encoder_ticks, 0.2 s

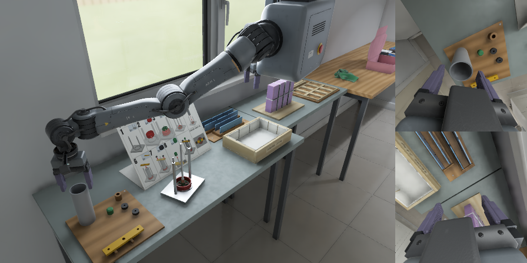R joints 87 54 -101 141 -83 -12 116, 289 -223 218, 0 0 -100, 86 -50 0, 94. L joints 37 46 44 34 17 -91 -121, 349 826 165, 0 -1 -100, -69 -72 1, 76. Torso joints 526. Base. Camera -437 1136 799, 55 -66 -51, -78 -63 -2
3040,2666,898,3653,1106,1916,3373,94,2470,2575,2544,2436,2244,1012,671,76,526,0,0,2048

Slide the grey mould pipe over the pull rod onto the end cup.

3039,2665,897,3652,1107,1915,3373,94,2482,2580,2551,2376,2223,1064,685,51,527,0,0,2048
